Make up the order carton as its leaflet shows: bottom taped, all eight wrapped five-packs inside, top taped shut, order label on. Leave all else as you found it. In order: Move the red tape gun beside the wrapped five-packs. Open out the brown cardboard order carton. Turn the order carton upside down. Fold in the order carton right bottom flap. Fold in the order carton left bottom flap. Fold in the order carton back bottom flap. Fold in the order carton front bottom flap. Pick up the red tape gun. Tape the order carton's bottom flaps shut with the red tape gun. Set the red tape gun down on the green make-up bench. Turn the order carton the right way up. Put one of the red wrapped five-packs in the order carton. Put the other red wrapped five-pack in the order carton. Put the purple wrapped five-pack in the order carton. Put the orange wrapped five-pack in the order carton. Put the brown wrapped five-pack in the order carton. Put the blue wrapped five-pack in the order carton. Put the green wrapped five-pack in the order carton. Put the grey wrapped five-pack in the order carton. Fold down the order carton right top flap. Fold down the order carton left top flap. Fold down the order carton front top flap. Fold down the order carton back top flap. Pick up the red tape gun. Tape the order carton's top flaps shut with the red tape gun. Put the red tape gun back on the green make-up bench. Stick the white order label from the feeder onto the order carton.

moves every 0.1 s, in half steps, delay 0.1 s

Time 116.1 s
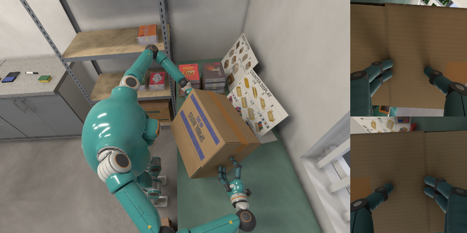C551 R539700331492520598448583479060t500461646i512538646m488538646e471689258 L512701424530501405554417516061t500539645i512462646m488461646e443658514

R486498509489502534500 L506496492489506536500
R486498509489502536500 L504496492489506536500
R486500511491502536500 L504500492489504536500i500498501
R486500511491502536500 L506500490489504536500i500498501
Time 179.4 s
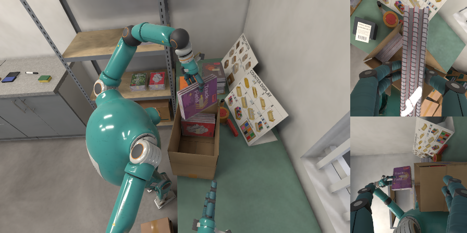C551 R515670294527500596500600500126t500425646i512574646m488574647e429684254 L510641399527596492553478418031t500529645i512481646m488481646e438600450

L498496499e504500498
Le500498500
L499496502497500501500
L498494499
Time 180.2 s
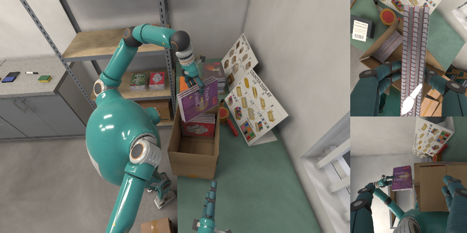C551 R515670294527500596500600500126t500425646i512574646m488574647e429684254 L510641398526596491552478418031t500529645i512481646m488481646e439600450

L492528514498516499500
L492552521498528499500e501524548
L491568518500540500500e508532547
L494566501509544501500e521530520
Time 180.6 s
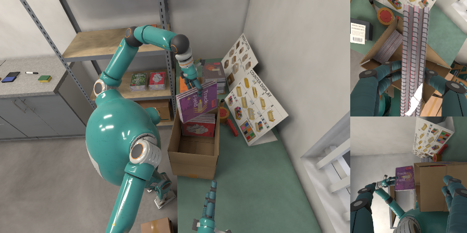C551 R515670294527500596500600500126t500425646i512574646m488574647e429684254 L509650401525596486538477411031t500529645i512481646m488481646e440605459

L501554479520544503500e533520478
L504550467526544504500e539514453
L506548464527544503500
L506554468527540503500
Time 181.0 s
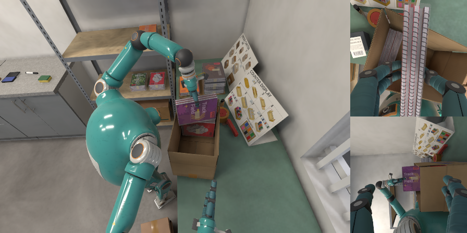C551 R515669294527500596500600500126t500425646i512574646m488574647e429684254 L509662398519598491511489401031t500529645i512481646m488481646e445609455

L503560473525536502500
L502576478522524499500
L500594481521510497500
L498604485521504497500
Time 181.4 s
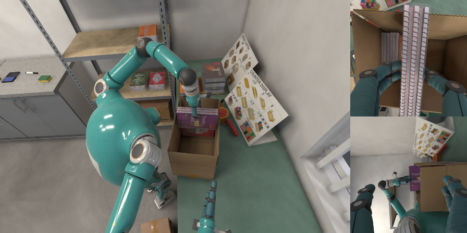C551 R515669294527500596500600500126t500425646i512574646m488574647e429684254 L510676392517598505485508401031t500529645i512481646m488481646e452613446

L497604489518502497500
L499598497514502497500e522528464
L500588507511502497500
L501574517
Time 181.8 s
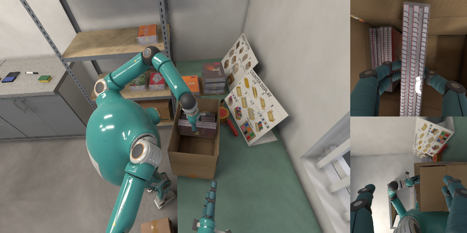C551 R515670294527500596500600500126t500425646i512574646m488574647e429684254 L510700390519596518483521404031t500529645i512481646m488481646e458620437

L502564523
L503548518
L501536510
L500520504
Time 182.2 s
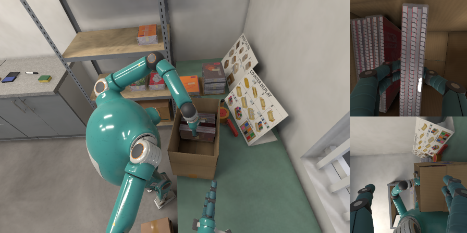C551 R515670294527500596500600500126t500425646i512574646m488574647e429684254 L511715394520596520482524404031t500529645i512481646m488481646e461627438

L499508502
L499502502503500499500
hold
hold
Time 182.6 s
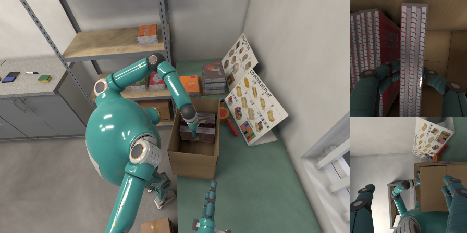C551 R515669294527500596500600500126t500425646i512574646m488574647e429684254 L511718395520596520483524404031t500529645i512481646m488481646e462628438

L500508500t500483494i500514495m500515495
Lt500494499i500505499m500505499
L501506503504500500500t500501500i500499500m500499500
L501502506512500500500t500502500i500498500m500498500
L500498507515502498500t500503500i500497500m500497500
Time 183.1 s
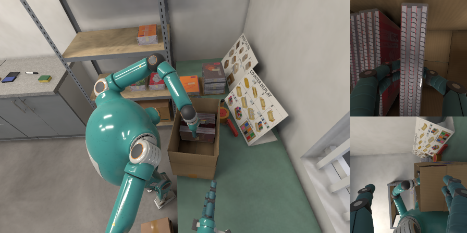C551 R515670294527500596500600500126t500425646i512574646m488574647e429684254 L511718395520595522483525405033t500530645i512480646m488480646e462628437

L502490508518502497500t500504500i500496500m500496500
L502482515519500496500t500505501i500491500m500488500
L504476524517500496500t500505501m500485500
L503478525510500499500m500483501
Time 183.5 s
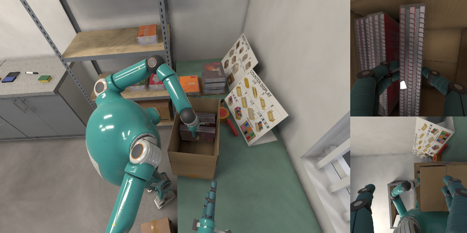C551 R515670293527500596500600500126t500425646i512574646m488574647e429684254 L511716397522592534483538409040t500535645i512475646m488480646e462626431

L503480525t500499500i500494500m500483501
L504488519t500496500i500493501m500482502
Lt500495500i500493501m500481502
Li500498501m500483503
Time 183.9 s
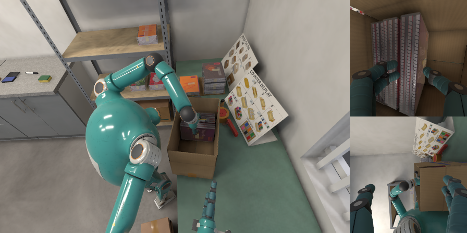C551 R515669293527500596500600500126t500425646i512574646m488574647e429684254 L511712400523590538483542411047t500536645i512470646m488475644e461624432

L500500500i500501500m500502501
Lm500508500
Lm500509500
hold
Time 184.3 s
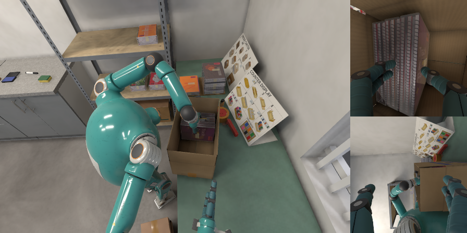C551 R515669294527500596500600500126t500425646i512574646m488574647e429684254 L512712401522590538483542411050t500533645i512468647m488463647e461624432

L498500499
hold
hold
Lm500502500
hold
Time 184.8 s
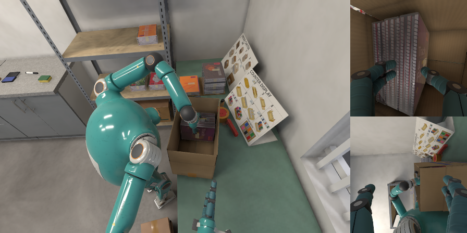C551 R515669294527500596500600500126t500425646i512574646m488574647e429684254 L511712401522590538483542411047t500533645i512469647m488468647e461624432

L498490496t500509500i500491500m500492500
L493472489t500517500i500483500m500481499
L491442485499494497500t500524500i500476500m500474499
L493408484498486496500t500527500i500473500m500474500
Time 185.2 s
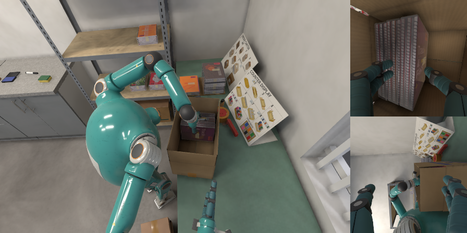C551 R515669294527500596500600500126t500425646i512574646m488574647e429684254 L510705399523590538485542410076t500547646i512455647m488453647e459620432

L499386494497478493500t500528500i500472500m500473500e469448493
L506378506495470492500t500525496i500472495m500473495e467448493
L512388529495462490500t500526489i500472489m500473489
L515408555493456489500t500525485i500472484m500472484
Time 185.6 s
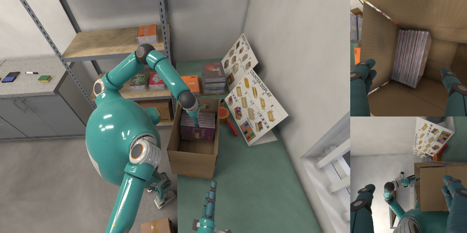C551 R515669294527500596500600500126t500425646i512574646m488574647e429684254 L511683399520590539503539408126t500575645i512425645m488425645e453612431

L518430577494454487500t500522484i500477485m500477485
L520446595494452487500t500516488m500485490
L517462605494450487500t500509492
L511478611494450487500t500503496i500497498
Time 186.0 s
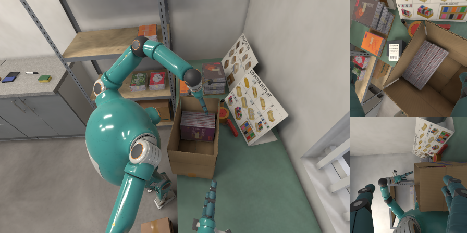C551 R515669294527500596500600500126t500425646i512574646m488574647e429684254 L515668420514590541543532416126t500602627i512399630m488399629e448606441

L503494615494454487500
L494512619496460488500e472496567
L486528621496464488500
L481538618495466490500
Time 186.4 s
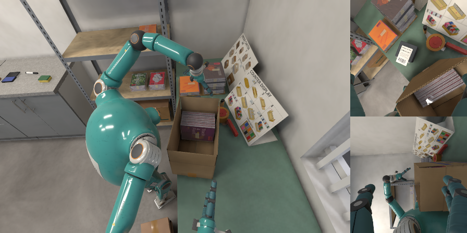C551 R515670294527500596500600500126t500425646i512574646m488574647e429684254 L514669442509591541568524431126t500601626i512397629m488398629e444606451

L479542617496466491500
L477544616496466491500
L477544616496466491500
L477544616495466490500e472520556
